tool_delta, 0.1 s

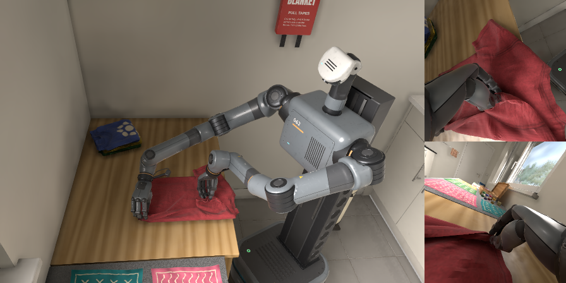R -190 1125 834, 7 87 -48, -22 -46 -86, 0, tips 16 39 122, 24 54 125, 6 56 124, -13 55 121. L 75 1125 952, 8 88 -47, 49 -45 -75, 0, tips 16 -39 122, 24 -54 125, 6 -57 124, -13 -56 122. Base. Camera 1156, 5 65 76, 100 -8 0

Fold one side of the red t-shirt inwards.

R500501499510497499539t501477501i502522499m500519500r498515500 L498503500510504500541t501523501i502477499m500481500r498481500
